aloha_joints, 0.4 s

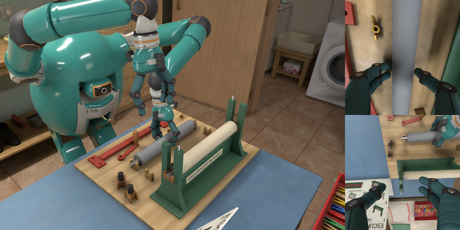R joints 148 44 -101 56 -59 94 125, 607 -94 316, 16 1 -99, -9 100 -1, 70, tips 0 -44 145, 12 43 147, -12 43 147. L joints 129 52 -103 113 -87 66 92, 475 73 42, 18 2 -98, 98 11 18, 49, tips 0 34 146, 12 -32 147, -12 -32 147. Torso joints 409. Base. Camera 1087 -497 671, -61 59 -53, 69 73 3
[2.258, 0.909, -1.804, 1.971, -1.525, 1.151, 1.612, 0.39, 0.000, 0.034, 0.146, 0.012, -0.032, 0.147, -0.012, -0.032, 0.147, 2.575, 0.760, -1.766, 0.979, -1.036, 1.637, 2.187, 0.55, 0.000, -0.044, 0.145, 0.012, 0.043, 0.147, -0.012, 0.043, 0.147, 0.409, 0.000, 0.000, 0.000]

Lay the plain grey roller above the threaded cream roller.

[2.259, 0.910, -1.804, 1.971, -1.525, 1.151, 1.612, 0.19, 0.000, 0.013, 0.140, 0.012, -0.015, 0.143, -0.012, -0.015, 0.143, 2.575, 0.760, -1.766, 0.980, -1.036, 1.637, 2.188, 0.56, 0.000, -0.045, 0.145, 0.012, 0.043, 0.147, -0.012, 0.043, 0.147, 0.409, 0.000, 0.000, 0.000]
